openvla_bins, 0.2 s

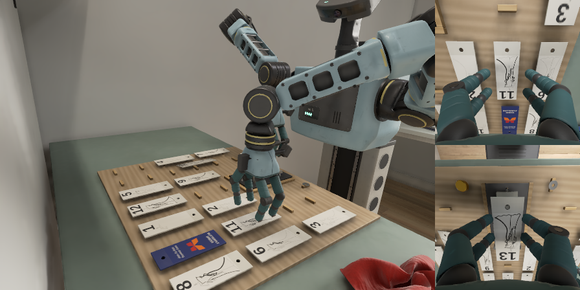R 148 15 791, -3 95 31, 54 28 -79, 44, tips 19 -30 131, 19 30 131, -19 30 131, -19 -30 131. L 81 130 573, -3 95 31, 54 27 -80, 55, tips 19 36 131, 19 -36 131, -19 -35 131, -19 36 131. Base. Camera 357, 3 -95 -31

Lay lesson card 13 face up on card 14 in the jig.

128 128 129 128 128 128 66 128 128 128 128 128 128 128 128 128 128 128 128 127 127 129 128 128 128 126 128 128 128 128 128 128 128 128 128 128 128 128 128 128 128
